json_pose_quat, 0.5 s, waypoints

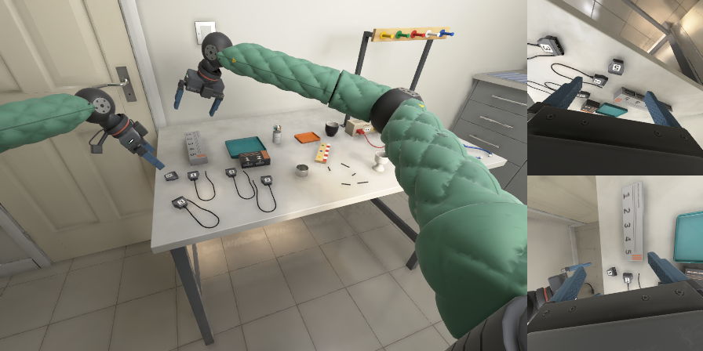R 937 -138 210, 34 38 -86, 9 -92 -38, 110. L 867 21 99, 8 -46 -88, 98 18 0, 110. Camera 145 -36 490, 74 -33 -59, -41 -91 0
{"right": {"position": [0.937, -0.138, 0.210], "rotation": [0.197, -0.964, -0.010, -0.177], "gripper": 0.110}, "left": {"position": [0.867, 0.021, 0.099], "rotation": [0.185, 0.622, 0.745, -0.156], "gripper": 0.110}}

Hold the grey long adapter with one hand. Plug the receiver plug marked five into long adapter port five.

{"right": {"position": [0.968, -0.123, 0.199], "rotation": [0.079, -0.976, 0.015, -0.200]}, "left": {"position": [0.867, 0.022, 0.099]}}
